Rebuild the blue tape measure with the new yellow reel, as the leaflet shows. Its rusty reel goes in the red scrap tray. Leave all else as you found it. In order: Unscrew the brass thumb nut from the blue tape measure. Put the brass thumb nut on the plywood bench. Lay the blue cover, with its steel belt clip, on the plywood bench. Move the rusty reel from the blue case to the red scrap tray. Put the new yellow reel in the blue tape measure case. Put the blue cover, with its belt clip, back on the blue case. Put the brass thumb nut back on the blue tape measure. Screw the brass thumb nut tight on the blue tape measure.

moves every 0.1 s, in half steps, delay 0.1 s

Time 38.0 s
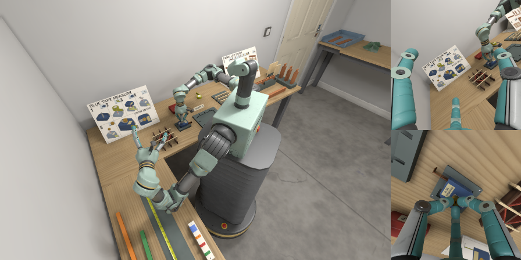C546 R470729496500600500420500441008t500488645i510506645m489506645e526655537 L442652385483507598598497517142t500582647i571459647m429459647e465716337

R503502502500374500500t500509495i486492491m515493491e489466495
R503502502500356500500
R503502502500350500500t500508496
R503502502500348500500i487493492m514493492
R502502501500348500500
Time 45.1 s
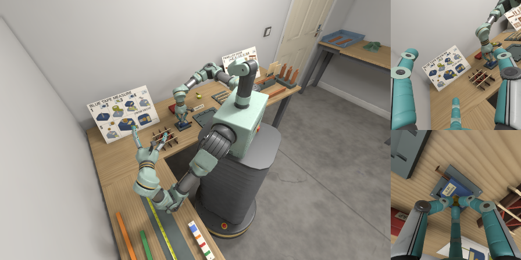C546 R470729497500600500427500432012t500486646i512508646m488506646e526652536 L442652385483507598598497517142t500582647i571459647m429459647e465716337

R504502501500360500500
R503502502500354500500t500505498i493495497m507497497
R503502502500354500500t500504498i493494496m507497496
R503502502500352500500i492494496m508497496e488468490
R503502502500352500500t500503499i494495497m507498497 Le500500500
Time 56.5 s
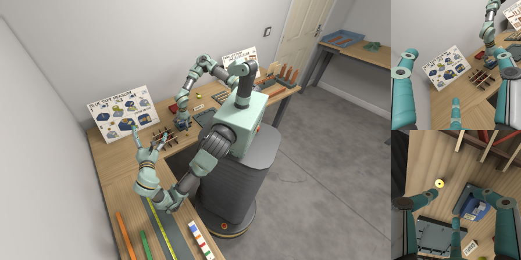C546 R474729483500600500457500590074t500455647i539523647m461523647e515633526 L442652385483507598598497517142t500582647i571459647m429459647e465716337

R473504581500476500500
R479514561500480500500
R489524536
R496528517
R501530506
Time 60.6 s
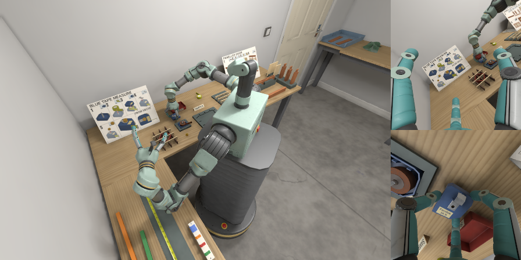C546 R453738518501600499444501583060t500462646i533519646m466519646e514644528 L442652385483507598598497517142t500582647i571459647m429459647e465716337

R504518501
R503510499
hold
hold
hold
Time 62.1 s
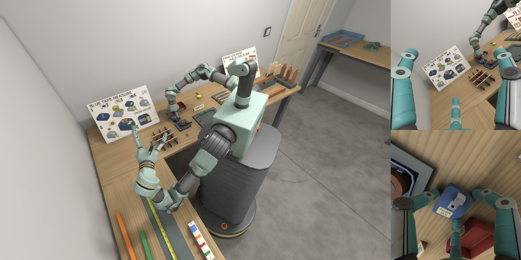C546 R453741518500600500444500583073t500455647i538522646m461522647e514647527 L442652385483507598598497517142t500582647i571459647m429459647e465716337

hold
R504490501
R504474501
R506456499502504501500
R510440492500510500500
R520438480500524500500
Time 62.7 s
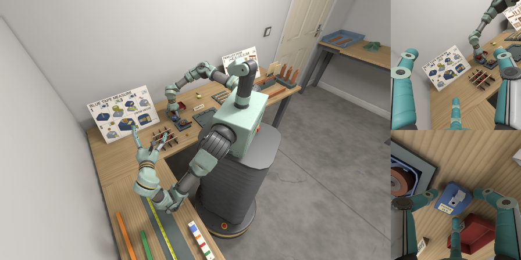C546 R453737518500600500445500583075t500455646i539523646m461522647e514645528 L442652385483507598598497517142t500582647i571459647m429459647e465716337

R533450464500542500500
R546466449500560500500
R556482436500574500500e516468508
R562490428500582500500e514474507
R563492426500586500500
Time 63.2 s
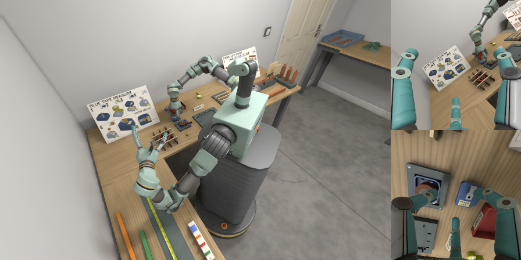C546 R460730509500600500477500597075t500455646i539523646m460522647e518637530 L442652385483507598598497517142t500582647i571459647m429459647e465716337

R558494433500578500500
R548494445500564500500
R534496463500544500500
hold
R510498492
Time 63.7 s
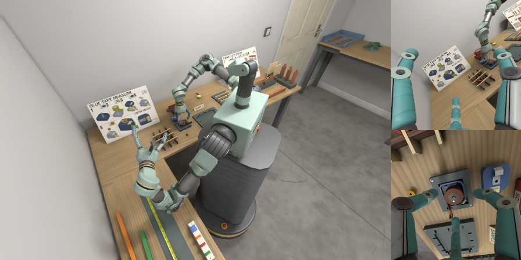C546 R470729497500600501523499597075t500455646i539523646m460522647e520634531 L442652385483507598598497517142t500582647i571459647m429459647e465716337

R506498499499504502500
hold
hold
hold
R503510499t500504500i497498500m504498500
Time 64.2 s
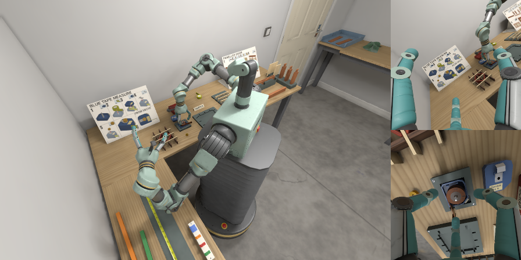C546 R470729497499600500525500597075t500455646i539523646m460522647e520634531 L442652385483507598598497517142t500582647i571459647m429459647e465716337

R502524501498500499500t500508500i494496500m507497500
R502532501t500504499i495497499m506497499
R503530502t500502500i498499500m502499500
R504526501t500505500i496498500m504497500
R503522499t500504501
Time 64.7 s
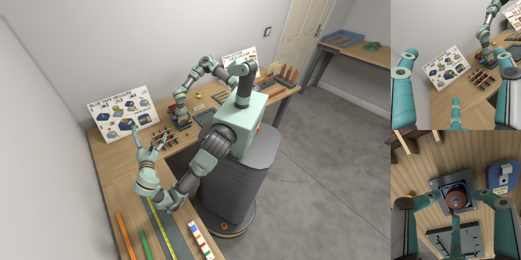C546 R470734497500600499525500597063t500461646i534520646m466520646e519638531 L442652385483507598598497517142t500582647i571459647m429459647e465716337

R503514499t500504500i496498500m504498500
Rt500502500i497498500m503498500
Rt500508498i491495498m510495497
Rt500503499i497498499m503498499
Rt500499500i501500500m499501500
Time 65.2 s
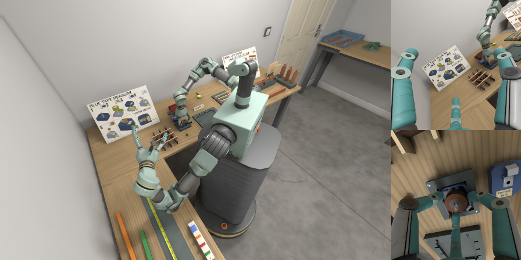C546 R470736497500600500525500597046t500468646i527516646m474515645e519639531 L442652385483507598598497517142t500582647i571459647m429459647e465716337

Ri504502501
Rt500503501i498499501m502499501
Rt500504501i497499501m503498501
hold
Rt500505500i496498500m504498500
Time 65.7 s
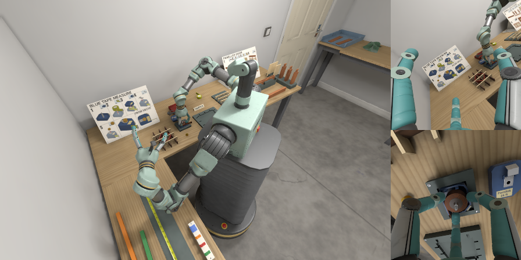C546 R470736497500600500525500597045t500470647i527516646m474515647e519639531 L442652385483507598598497517142t500582647i571459647m429459647e465716337

Rt500506500i496497500m504497500
Rt500501500i499499500m505497500
Rt500503498i496497498m504498498
Rt500507497i492495496m508495496
Rt500509497i490494496m509495496
Rt500509497i490494496m510494496
Rt500509497i489494496
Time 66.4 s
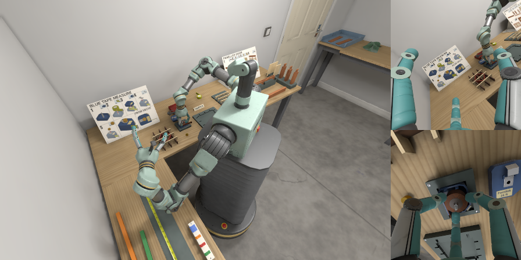C546 R470737497500600500525500597040t500472647i525514646m476514646e519639531 L442652385483507598598497517142t500582647i571459647m429459647e465716337

Rm510494496
hold
hold
R502494501
R502492501
R502490501
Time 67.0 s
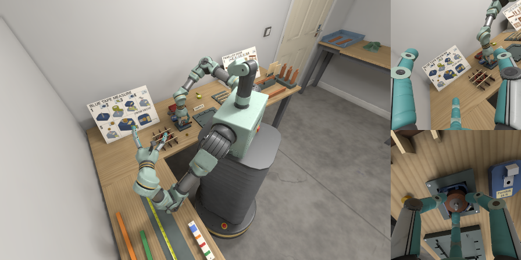C546 R470736497500600500525500597040t500472646i524515646m476514646e519639531 L442652385483507598598497517142t500582647i571459647m429459647e465716337

R503488499
hold
hold
hold
hold
R503484502
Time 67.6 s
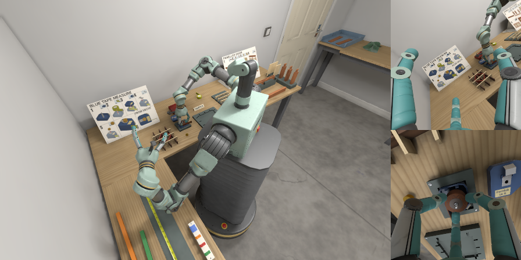C546 R470735497500600500525500597040t500472646i524515646m476514646e519638531 L442652385483507598598497517142t500582647i571459647m429459647e465716337

R503472502
R503454499
R502442501502498501500
R498438513503496502500
R494444527504494505500
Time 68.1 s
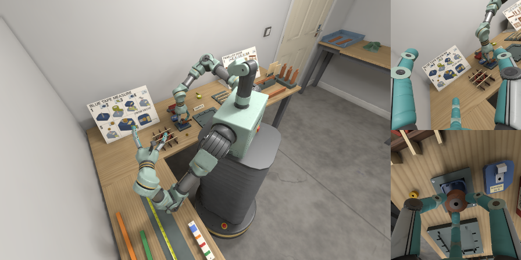C546 R470728497500600500524500597040t500472646i524515646m476514646e520635531 L442652385483507598598497517142t500582647i571459647m429459647e465716337

R489458546504492508500
R485470559507488512500
R477480578508484513500
R472484594510480514500
R466488607509478511500
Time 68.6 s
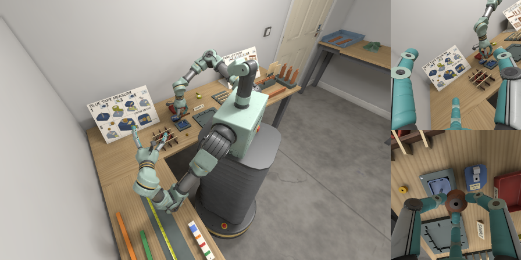C546 R466721508493600504517497599040t500472646i524515646m476514646e525629534 L442652385483507598598497517142t500582647i571459647m429459647e465716337

R462494612506476506500
R463502614503476499500t500509497i490493496m511494496
R462512612498476492500
R466514602496478488500
R469518590494480487500
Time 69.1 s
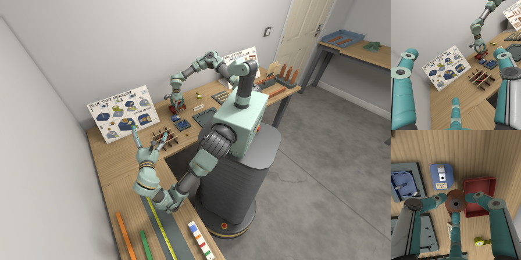C546 R458722530492600505501495600040t500472646i525514646m477514646e528632536 L442652385483507598598497517142t500582647i571459647m429459647e465716337

R473518573494482487500
R480522559495486489500
R488526540497490493500
R495528523498494496500
R500520512
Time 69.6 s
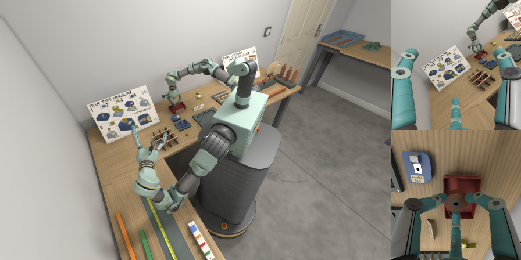C546 R453727543500600500491500600040t500472646i525514646m477514646e520641532 L442652385483507598598497517142t500582647i571459647m429459647e465716337

hold
R502502501
hold
hold
hold
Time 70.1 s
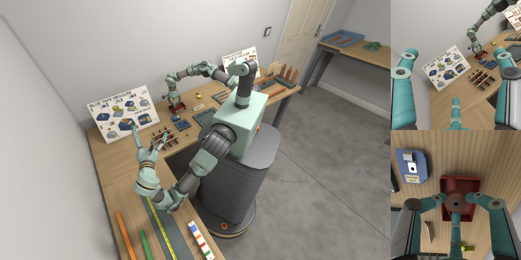C546 R453729544500600500490500599040t500472646i525514646m477514646e518644531 L442652385483507598598497517142t500582647i571459647m429459647e465716337

R499506504
R496514509502498501500
R496526509
R498532506
R501532503500498500500
R502528501
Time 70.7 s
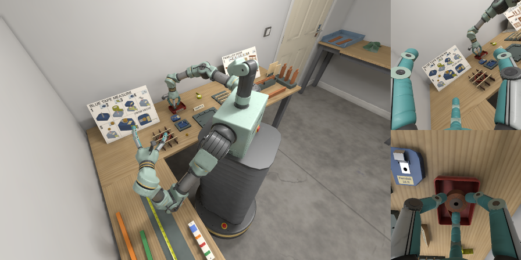C546 R452734546500600501489500599040t500472647i525514646m477514646e516649529 L442652385483507598598497517142t500582647i571459647m429459647e465716337

R503520499
R506516499
hold
hold
hold
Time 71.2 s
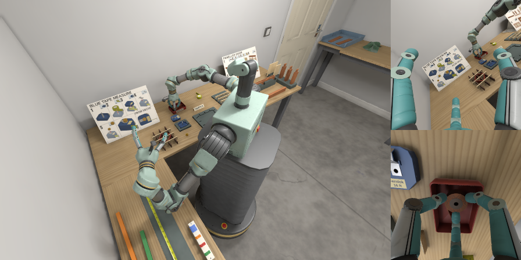C546 R452738546500600500488500599040t500472646i525514646m477514646e515652528 L442652385483507598598497517142t500582647i571459647m429459647e465716337

R503498499
hold
hold
Rm510493496
Rt500505498i495497498m505496498
Rt500500501i499500500m501500500
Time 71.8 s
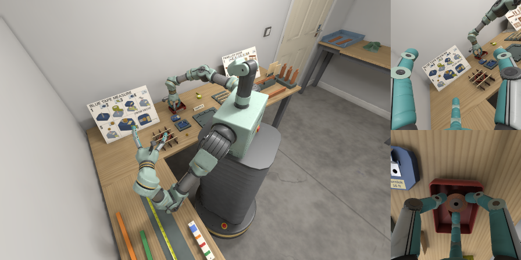C546 R452738546500600500488500599040t500472646i525514646m477514646e515652528 L442652385483507598598497517142t500582647i571459647m429459647e465716337

Rt500498500i501501500m499501500
Rt500497500i502501500m498502500
Rt500496500i503502500m497502500
Rt500496500i504502500m495503500
Ri503501500m496502500
Ri503501500
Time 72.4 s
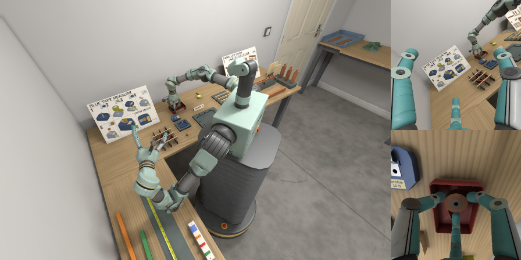C546 R452738546500600500488500599048t500467647i527516646m473516647e515652528 L442652385483507598598497517142t500582647i571459647m429459647e465716337

hold
Ri502502501
R504488501i502502501
R504472501
R511458505501502503500
R521448512502508504500i500500499
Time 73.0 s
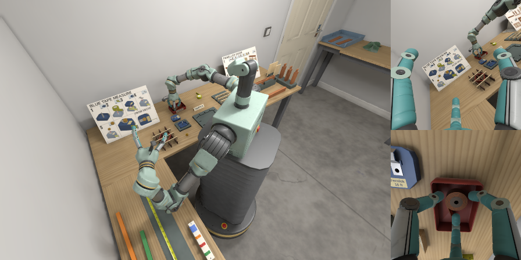C546 R452736546500600500488500599053t500466647i531518647m471517647e515651529 L442652385483507598598497517142t500582647i571459647m429459647e465716337

R538450523506514506500i499499500
R553460532509518508500
R570470546511526512500
R587476557513532516500e608472562
R601476569514538519500
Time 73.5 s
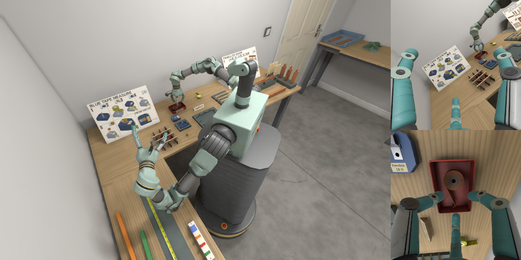C546 R460728552495600506500494600052t500466647i530517647m471517647e526642536 L442652385483507598598497517142t500582647i571459647m429459647e465716337

R610480577511542519500
R615486580505544515500
R615498583496546509500e612514538
R614508585490546501500e589528528
R614518585483546493500
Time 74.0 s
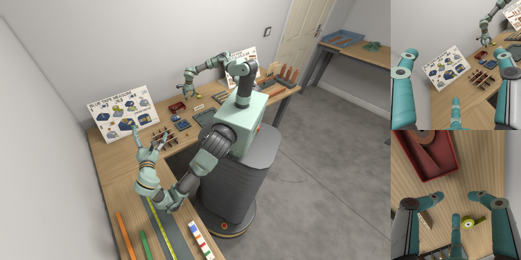C546 R482726568488598513530491595052t500466647i530517647m471517647e551639548 L442652385483507598598497517142t500582647i571459647m429459647e465716337

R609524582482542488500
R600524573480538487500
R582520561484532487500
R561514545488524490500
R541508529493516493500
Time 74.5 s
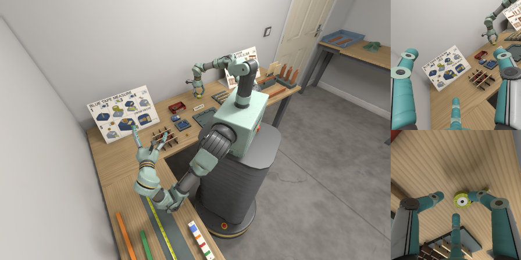C546 R502731584497600503554499584052t500466647i530517647m471517647e561645550 L442652385483507598598497517142t500582647i571459647m429459647e466716337

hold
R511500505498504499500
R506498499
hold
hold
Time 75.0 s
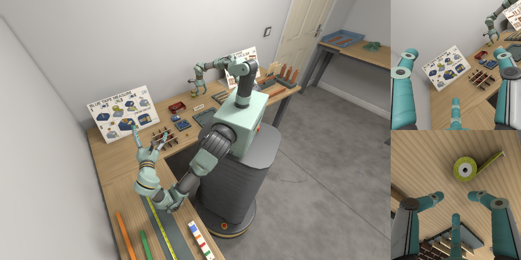C546 R506732586500600500559500581052t500466647i530517647m471517647e561646550 L442652385483507598598497517142t500582647i571459647m429459647e466716337

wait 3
R499496497
hold
hold
B501499504
B503497516
B505495527
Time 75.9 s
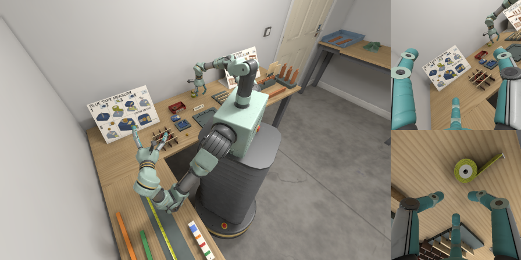C546 R504731586500600500558500581052t500466647i530517647m471517647e561646551 L442652384482507598598497518142t500582647i571459647m429459647e466716337

B505495528
R501500498 B503498516
hold
hold
R505492494500500500500
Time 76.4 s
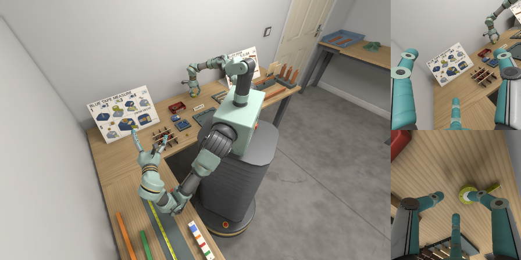C546 R492732585500600500553500585052t500466647i530517647m471517647e550646553 L443652380476507597597497524142t500582647i571459647m429459647e470716333

hold
R500498500
hold
hold
hold
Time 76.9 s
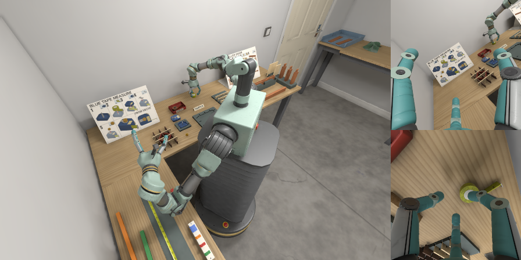C546 R492732585500600500553500585052t500466647i530517647m471517647e550646553 L443652380476507597597497524142t500582647i571459647m429459647e470716333

hold
R500496513500508500500
R497498530500514500500
R496498542500520500500
R496498542500520500500
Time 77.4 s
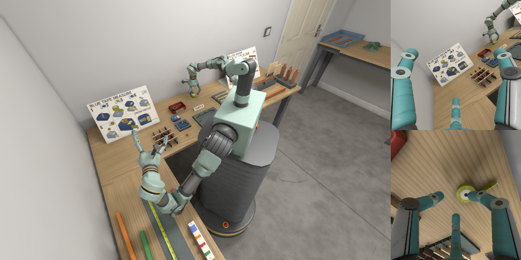C546 R492732587500600500557500582052t500466647i530517647m471517647e549647552 L444652379476507597597497524142t500582647i571459647m429459647e470716333

R498496529
hold
R502496504
R503496500
hold
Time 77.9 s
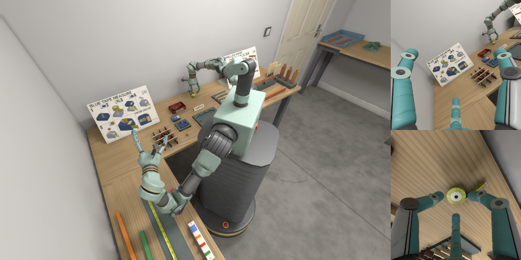C546 R491732592500600500563500578052t500466647i530517647m471517647e544649551 L443652380476507597597497524142t500582647i571459647m429459647e470716333

hold
R501510498
R503522500
R503530500
R504528498
R502524497
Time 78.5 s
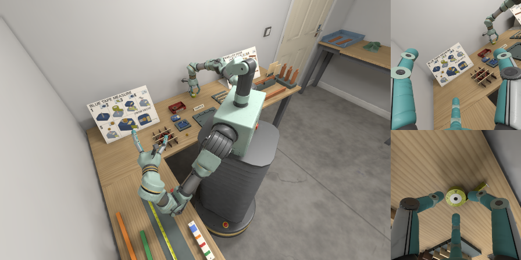C546 R492735593500600500563500578052t500466647i530517647m471517647e543652551 L443652380476507597597497524142t500582647i571459647m429459647e470716333

R502522497
hold
hold
hold
hold
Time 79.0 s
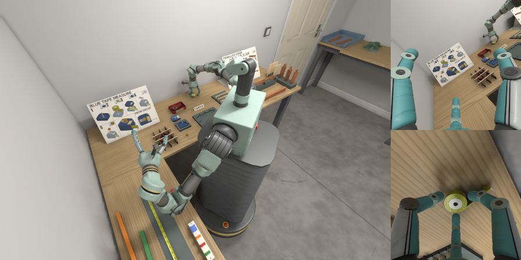C546 R492739592500600500563500578052t500466647i530517647m471517647e542654550 L443652380476507597597497524142t500582647i571459647m429459647e470716333

Rt500505500i496498500m503498500
Rt500506500i495497500m504497500
Ri495497500m504497500
Rt500506500i495497500m504497500
Rt500506500i495497500m504498500
Rt500503499i496498499m503499499
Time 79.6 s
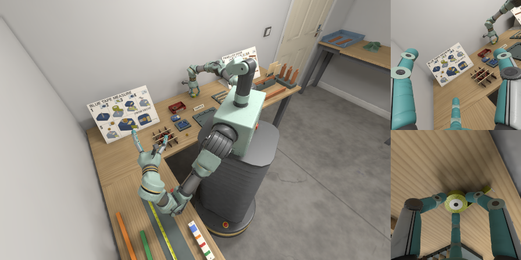C546 R492739592500600500563500578042t500472647i525514647m474515647e542654550 L443652380476507597597497524142t500582647i571459647m429459647e470716333

Rt500505497i492496496m507496497
Rt500508496i488493494m511493495
Rt500509496m512493495
hold
hold
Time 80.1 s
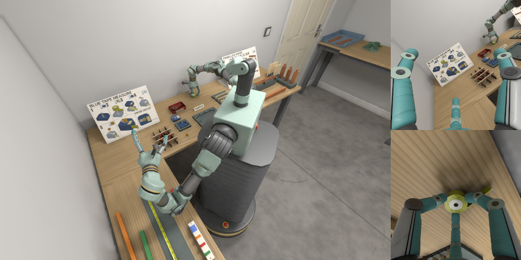C546 R492739593500600500563500578039t500473646i524514646m475514646e542654550 L443652380476507597597497524142t500582647i571459647m429459647e470716333

hold
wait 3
R502480497
R502462497502502501500
R502438494
R501426488502504501500
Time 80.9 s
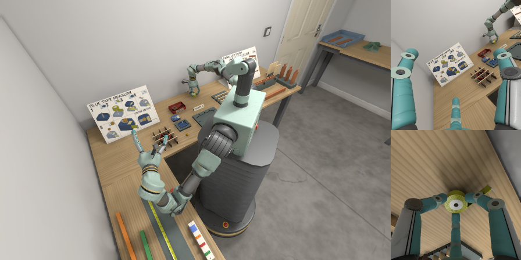C546 R492735592500600500563500577039t500473646i524514646m475514646e544651551 L443652380476507597597497524142t500582647i571459647m429459647e470716333

R496426469504514505500
R492436448507524508500
R488454427507534510500
R486468413507540513500
R482478398509548517500
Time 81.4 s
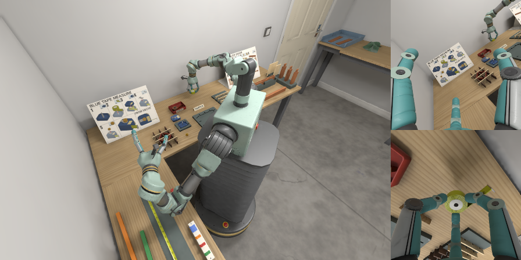C546 R490724585496600504573500568039t500473646i524514646m475514646e552643553 L443652380476507597597497524142t500582647i571459647m429459647e470716333

R478480385509556522500
R476480373509562524500
R475480365507564528500
R475482362504566528500
R473484361499566524500e475494496
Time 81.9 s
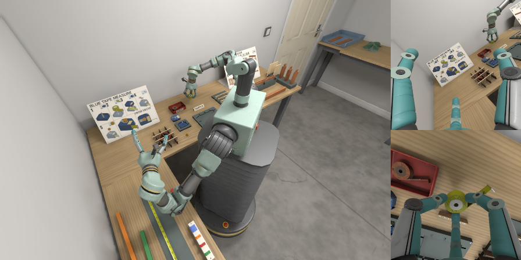C546 R485721562485598515593509536039t500473646i524514646m475514646e560640554 L443652380476507597597497524142t500582647i571459647m429459647e470716333

R472490363493566520500e449496491
R471494364487566513500
R472502365481566505500
R471508367478566499500
R473512368475566493500
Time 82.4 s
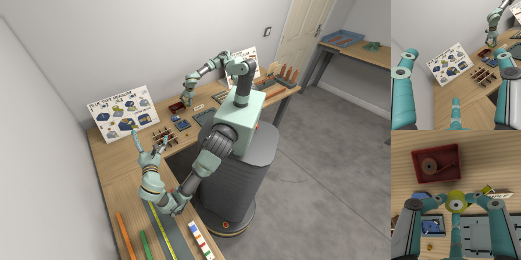C546 R478720532483597516597520486039t500473646i524514646m475514646e548640552 L443652379476507597597497524142t500582647i571459647m429459647e470716333

R471512367474566491500
R473512368474566488500
R473512374477564487500
R478512387481558485500
R481510407484548488500t500508498m512495496
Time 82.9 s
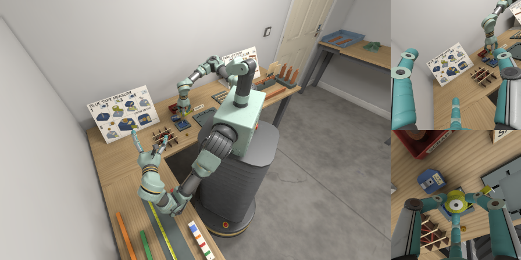C546 R473723508494600506584508446039t500473646i524514646m475514646e532644546 L443652379476507597597497524142t500582647i571459647m429459647e470716333

R487512432489534491500
R493512457494522495500
R499510479
hold
hold
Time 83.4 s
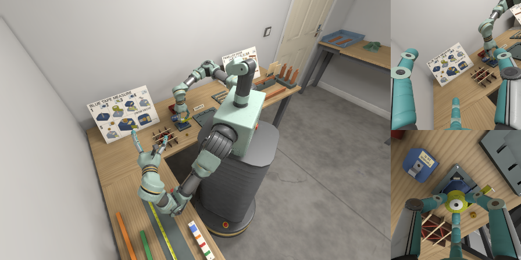C546 R470726496500600501571500430039t500473647i524514646m475515646e522649541 L443652379476507597597497524142t500582647i571459647m429459647e470716333

R503498500
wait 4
R503500502
hold
hold
R503498502
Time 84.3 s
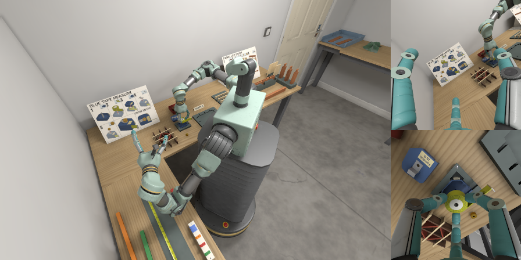C546 R470726496500600500571500430039t500473647i524514646m475515646e522650541 L443652379476507597597497524142t500582647i571459647m429459647e470716333

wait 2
R502498501
R500500503498498499500
R500502503
R502504501
R503506500500498500500
